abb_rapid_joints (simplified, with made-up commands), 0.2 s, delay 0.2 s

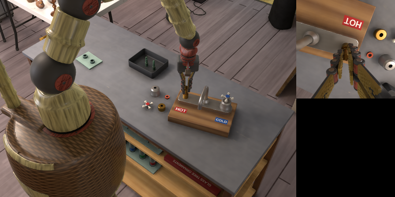R joints 17 35 41 79 0 25 -47, 578 -164 121, 0 0 -100, -50 86 0, 9. Torso joints 431. Base. Camera -399 -636 1178, 57 40 -72, 54 -84 -4
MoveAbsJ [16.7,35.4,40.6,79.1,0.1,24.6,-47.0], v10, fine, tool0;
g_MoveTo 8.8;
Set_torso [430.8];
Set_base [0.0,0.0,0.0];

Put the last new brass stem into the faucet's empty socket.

MoveAbsJ [16.8,37.0,41.1,78.3,0.2,23.4,-47.1], v40, fine, tool0;
g_MoveTo 0.0;
